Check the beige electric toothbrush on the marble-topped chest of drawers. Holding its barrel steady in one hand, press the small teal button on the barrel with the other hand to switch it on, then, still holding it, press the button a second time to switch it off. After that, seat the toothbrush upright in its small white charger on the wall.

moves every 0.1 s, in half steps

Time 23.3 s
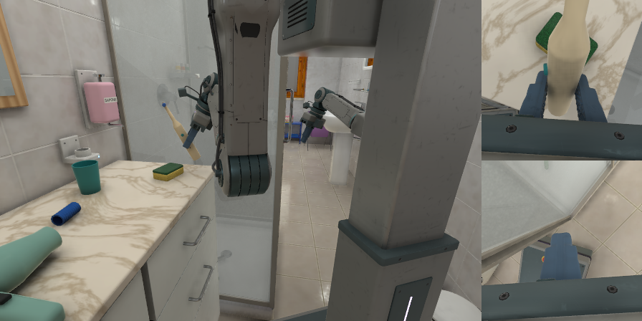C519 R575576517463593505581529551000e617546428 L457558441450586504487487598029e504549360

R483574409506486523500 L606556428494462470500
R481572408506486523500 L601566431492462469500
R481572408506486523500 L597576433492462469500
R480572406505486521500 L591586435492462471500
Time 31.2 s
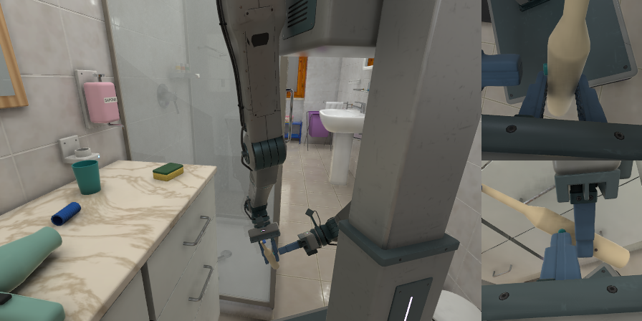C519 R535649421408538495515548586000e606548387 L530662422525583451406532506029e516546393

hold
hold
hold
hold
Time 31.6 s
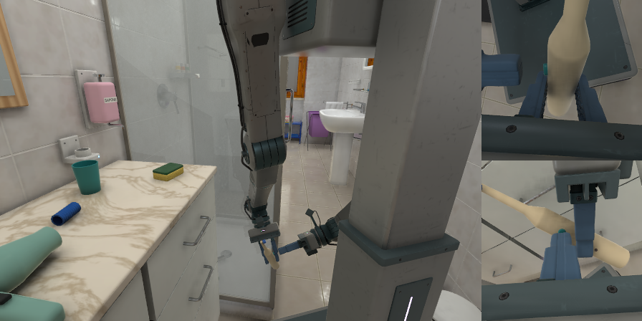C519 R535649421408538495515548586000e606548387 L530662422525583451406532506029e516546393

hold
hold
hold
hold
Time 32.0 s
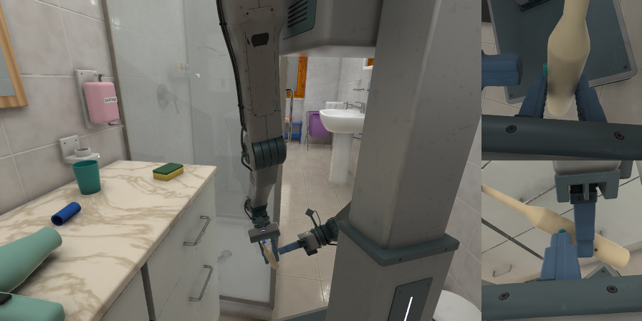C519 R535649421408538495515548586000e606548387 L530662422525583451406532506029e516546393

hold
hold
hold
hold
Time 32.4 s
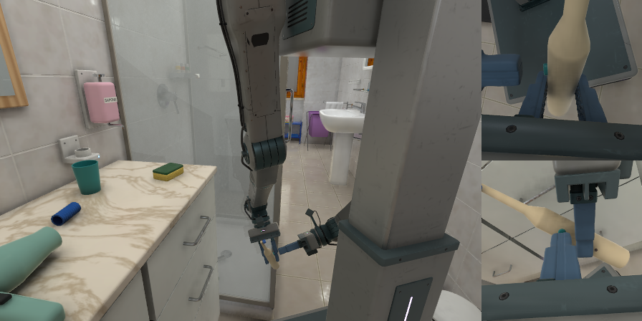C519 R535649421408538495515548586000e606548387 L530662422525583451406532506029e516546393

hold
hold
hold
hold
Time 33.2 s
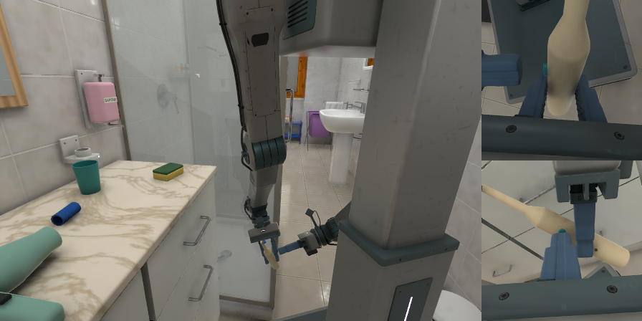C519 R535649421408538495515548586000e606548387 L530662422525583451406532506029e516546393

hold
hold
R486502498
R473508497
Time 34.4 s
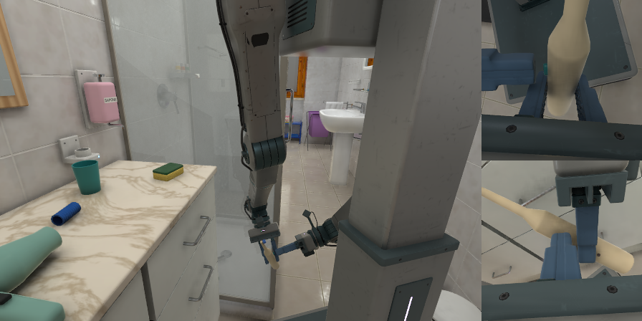C519 R533650420408538495515548586000e605548389 L530662422525583451406532506029e516546392

hold
hold
hold
R502498499
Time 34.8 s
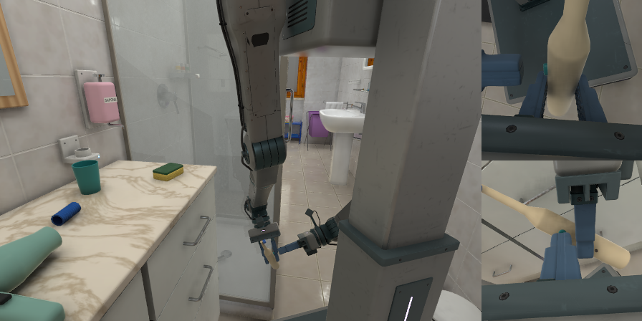C519 R534649421408538495515548586000e606548387 L530662422525583451406532506029e516546393

hold
hold
hold
hold
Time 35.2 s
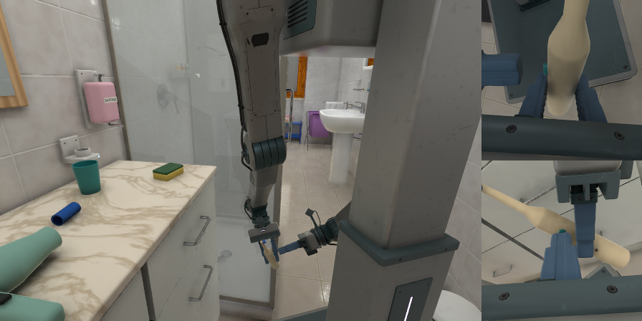C519 R535649421408538495515548586000e606548387 L530662422525583451406532506029e516546393

hold
hold
hold
hold
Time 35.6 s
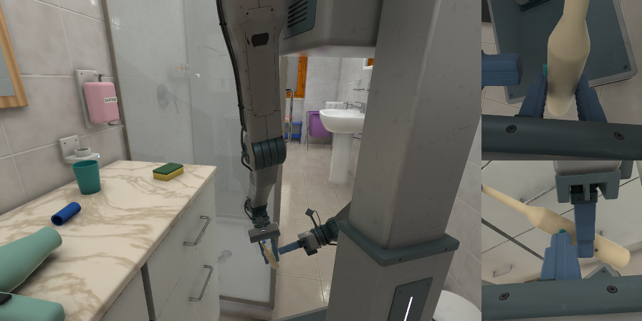C519 R535649421408538495515548586000e606548387 L530662422525583451406532506029e516546393

hold
hold
hold
R516492498 L485480493502504499500
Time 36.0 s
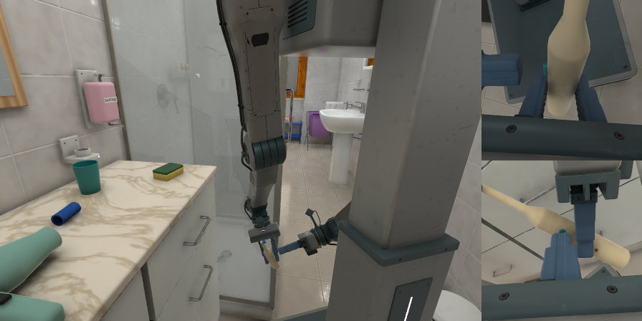C519 R535649421408538495515548586000e606548387 L530662422525583451406532506029e516546393

R534484500 L468460483503510498500
R559474500 L452432470507516495500
R576466500500500500540 L442408460509520496500
R587462502500500500540 L440390457513524498500
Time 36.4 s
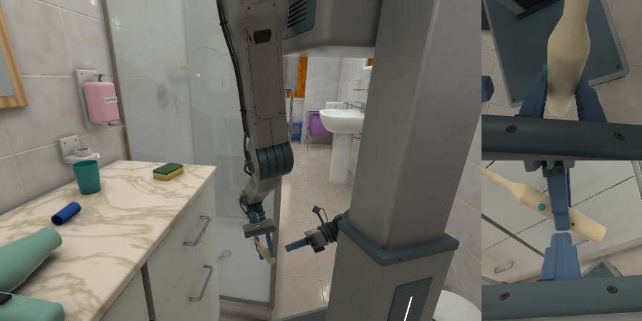C519 R542646421408538495515548586000e612548381 L523653419523584452407534514029e518548377

R591460504500500500540 L440382457514526500500
R591460504501500502540 L442378460514530502500
R588462504501500502540 L443376464513530505500
R573468502500500500526 L442374467515530507500
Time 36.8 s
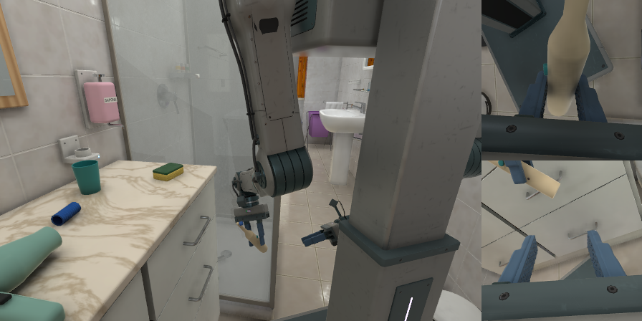C519 R557640422408538495515548586065e623546373 L514634413515589456410531532029e522547357

R554476501 L442374473515530507500
R532484500 L439372477514532510500
R514492500 L437374483513534511500
L434374490512534514500
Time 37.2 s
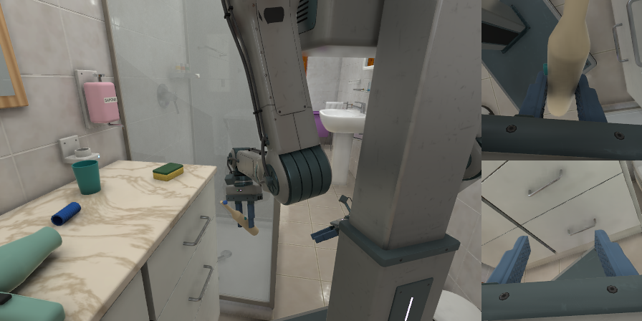C519 R565637422408538495515548586070e628545370 L504613409504593463416523550029e525544344

L433374496513534515500
L429374504513536518500
L425376509512536521500
L423380515511538522500
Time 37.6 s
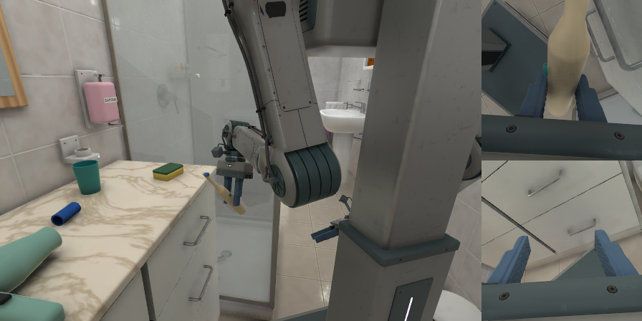C519 R565637422408538495515548586070e628545370 L492593409488595471427511567029e526542339

L419382521512538524500
L414386527510538525500
L407390531510538527500
L401398536506538530500
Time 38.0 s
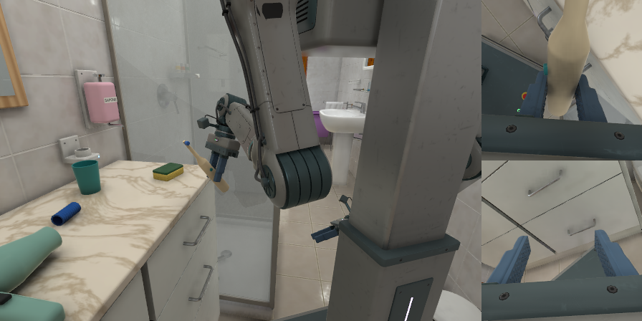C519 R565637422408538495515548586070e628545370 L478574413470594482443498582029e522543340

L394408541505538531500
L387418545505538531500
L381426547503536532500
L377434548500536532500
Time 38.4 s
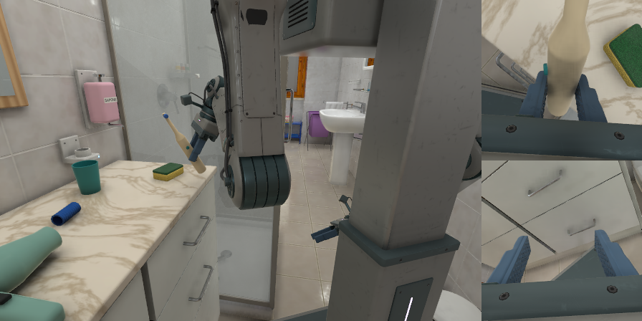C519 R565637422408538495515548586070e628545370 L460560420451587493463487592029e505546343

L374440550499534530500
L372444551498532528500
L372448551495532528500
L372450551495530528500
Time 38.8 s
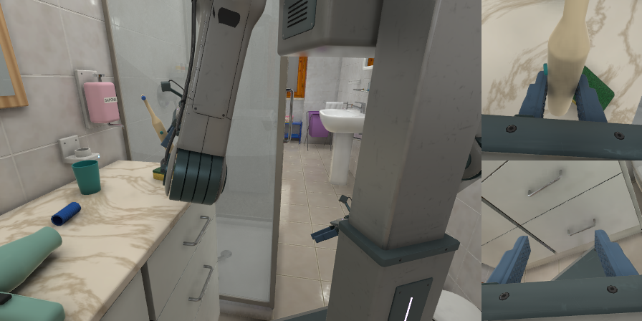C519 R564637422408538495515548586070e628545370 L439551429437578502484484597029e477543345

L371452550495530528500
L371452547495530528500
L370454545492530527500
L368458539492530527500
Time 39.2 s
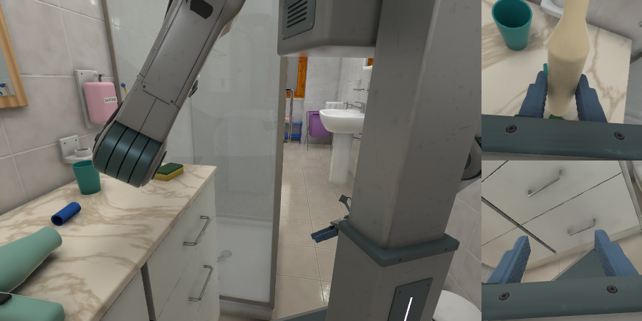C519 R564637422408538495515548586070e628545370 L417544437427567512503486599029e451532344

L372462534494528526500
L392470525495524523500
L422478514497518517500
L456486507497510510500
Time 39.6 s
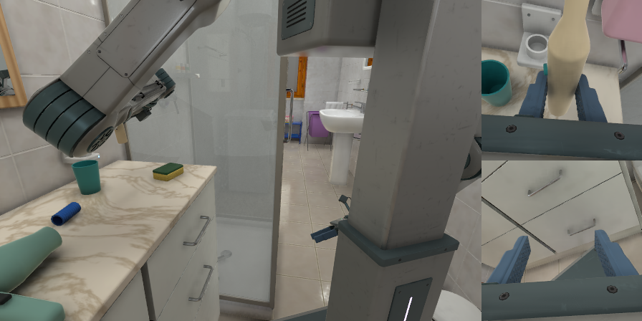C519 R564637422408538495515548586070e628545370 L398539442421558520519491598029e433518342

hold
L497494500
hold
hold
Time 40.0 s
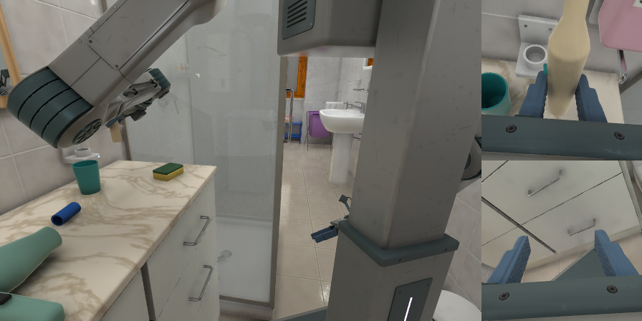C519 R564637422408538495515548586070e628545370 L395538443420557521521492598029e431515341

hold
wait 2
R503498498 L506494498
hold
hold
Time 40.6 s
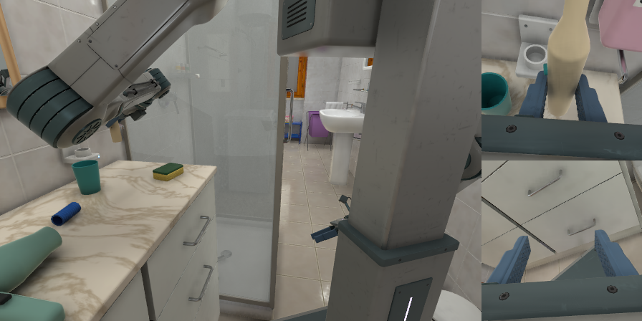C519 R564637422408538495515548586070e628545370 L395538442420557521521492598029e431515341

hold
hold
L478496493506502501500
L453496489510502500500
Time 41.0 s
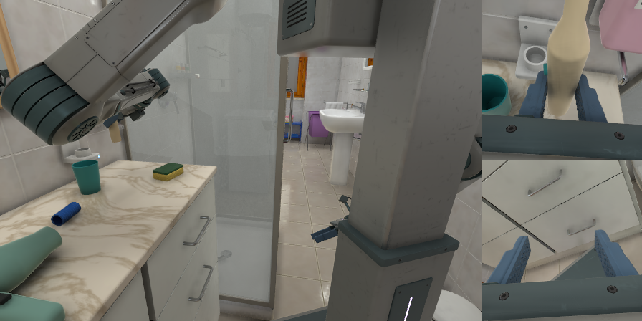C519 R565637422408538495515548586070e628545370 L395538442420556522521492597029e430514341

L425496484513502498500
L410500483517500496500
L401502482518500497500
L404506482518500497500
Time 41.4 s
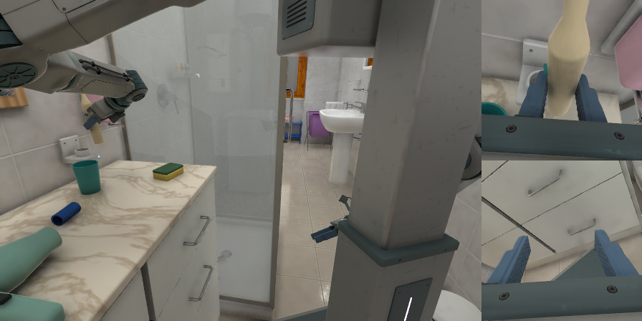C519 R564637422408538495515548586070e628545370 L378539439421555528521482596029e417493336

L423510481513500498500
L445514480509500499500
L469518480
L485520482
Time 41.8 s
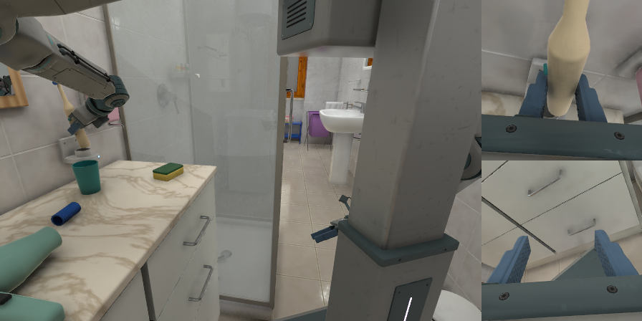C519 R565637422408538495515548586070e628545370 L369542437422554531521477595029e411479336

L493516480
L496508481
L499504488494500502500
L503506498488500504500
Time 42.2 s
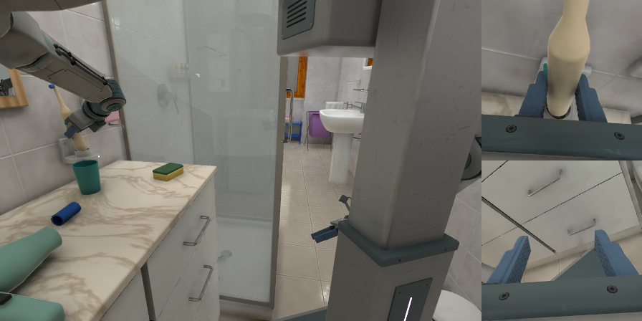C519 R565637422408538495515548586070e628545370 L368545434422554530522478595029e411477335

L506512508479500505500
L506516513472500505500
L506520515470500506500
R502498499 L506520513472500505500
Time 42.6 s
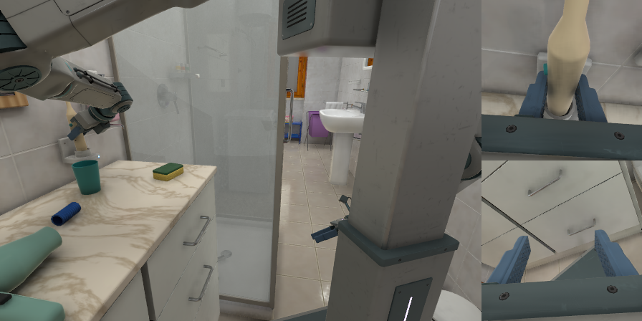C519 R565637422408538495515548586070e628545370 L368547436420556523522491597029e417494336

L506514508
hold
hold
hold
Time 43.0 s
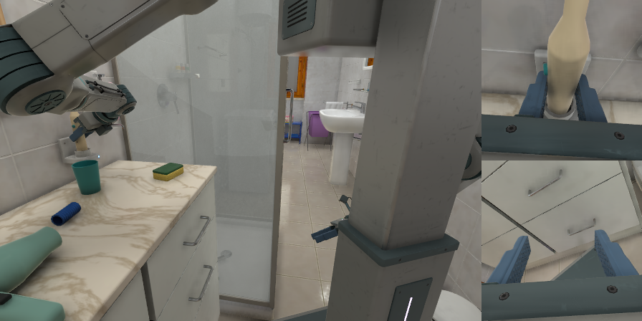C519 R565637422408538495515548586070e628545370 L369549437419556519522499598029e422502339

hold
L503500500499500498526
hold
hold
L502500499502500499500
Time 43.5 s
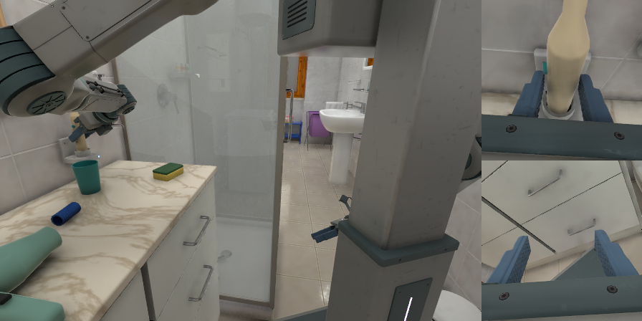C519 R565637422408538495515548586070e628545370 L369549438419556518522500598048e422503339

L502496499
hold
L506494498
L521492495
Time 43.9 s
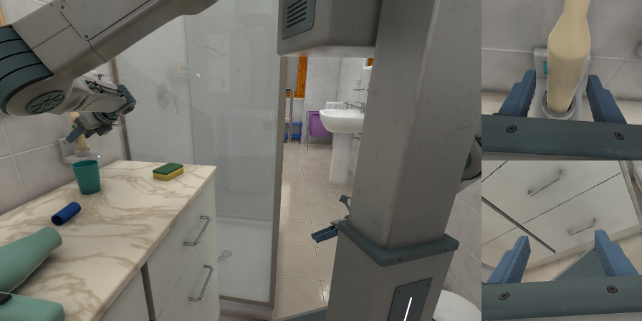C519 R565637422408538495515548586070e629545370 L369549438420556519522499598055e422502339

L540490491
L564484484
L585478482500500500515
L594472477
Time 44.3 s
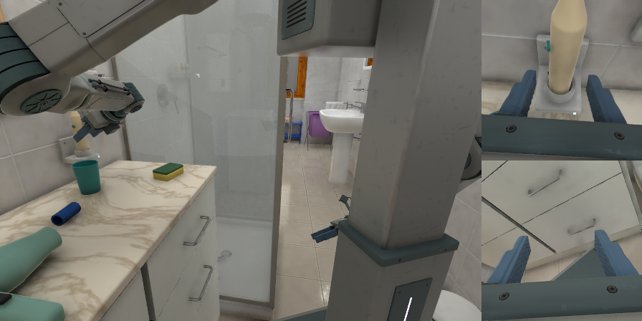C519 R565637422408538495515548586070e629545370 L377547436420556519522499598055e422502336

L599468477
L597462478
L593460479
L578466482
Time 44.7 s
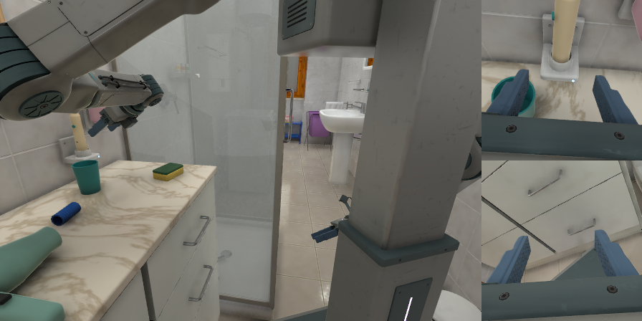C519 R565637422408538495515548586070e628545370 L393542432420557519522499598070e425504333

L557472487
L533482491
L517490496
hold
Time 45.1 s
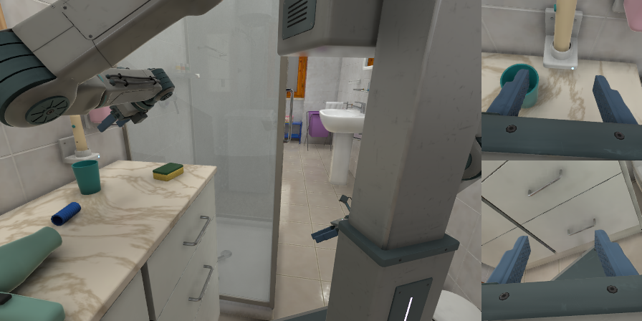C519 R565637422408538495515548586070e628545370 L400539430420557519522499598070e427505332

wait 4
L503496500
hold
hold
L503498500
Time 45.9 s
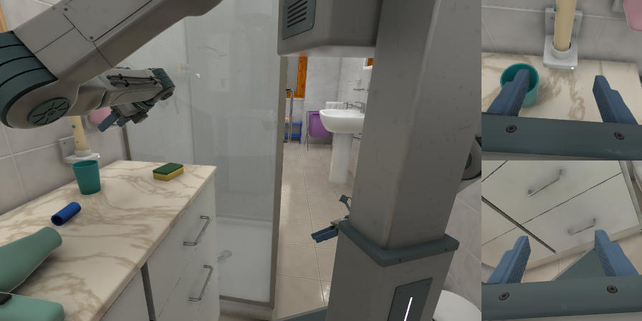C519 R565637422408538495515548586070e628545370 L400539431420557518522499598070e427506332

hold
hold
hold
hold
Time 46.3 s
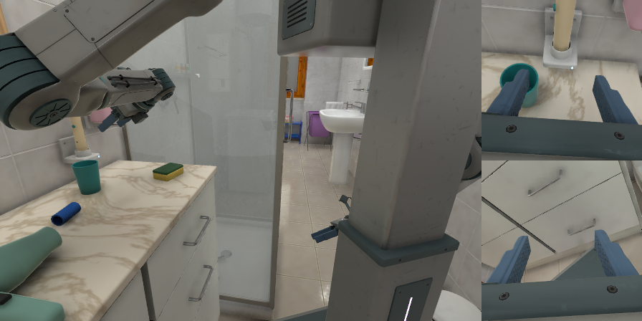C519 R565637422408538495515548586070e628545370 L401539431420557518522499598070e428506332

hold
hold
hold
hold
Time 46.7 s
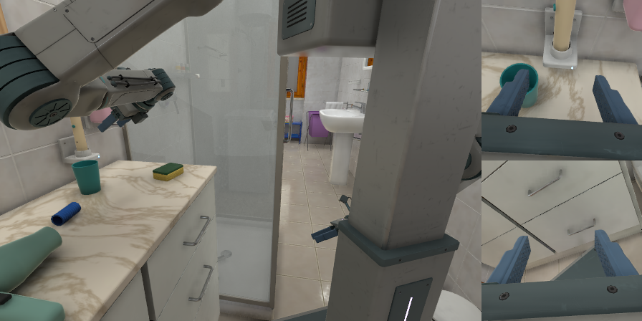C519 R565637422408538495515548586070e628545370 L400539431420557518522499598070e427506332

hold
